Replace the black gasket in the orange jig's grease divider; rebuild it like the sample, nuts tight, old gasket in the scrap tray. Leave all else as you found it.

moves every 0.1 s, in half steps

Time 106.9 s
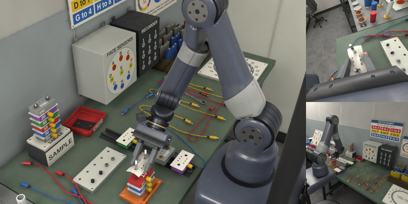C536 R487711443463571440415500553040e530587466

R502532500
R502522500
hold
R502502500
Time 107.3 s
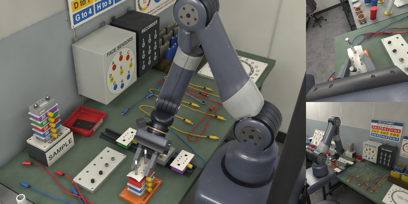C536 R487715443463571441415500553040e525591469

hold
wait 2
R500498500500500502521
hold
hold
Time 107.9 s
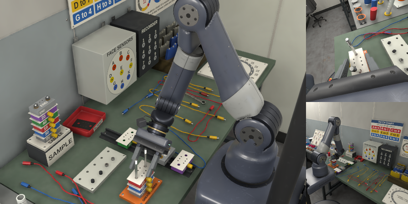C536 R487715443462571440415499553051e525591469

hold
hold
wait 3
R502486500
R502468500
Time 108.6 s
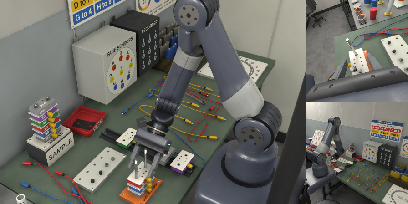C536 R487715443462571440415499553061e526590469

R502440500
R502420500
R502408502
R500414510
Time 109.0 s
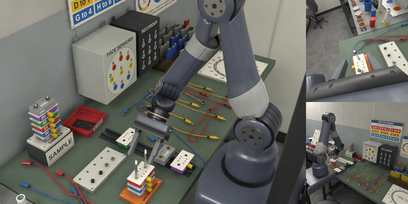C536 R487701443462571441415499553061e541580460

R492446541
R486478575
R482496596
R480500606
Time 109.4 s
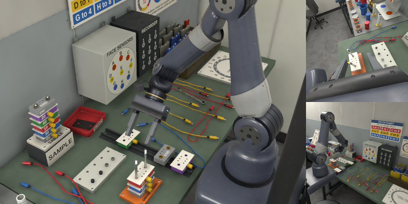C536 R484691458462571440415499553061e545580463

R480500606
R480500606
R480500608500502498500
R481504604
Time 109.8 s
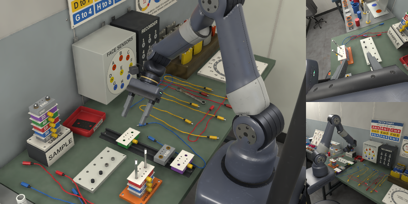C536 R480691478462570440415500553061e540585476

R481520600
R483542590
R489570561
R494592531
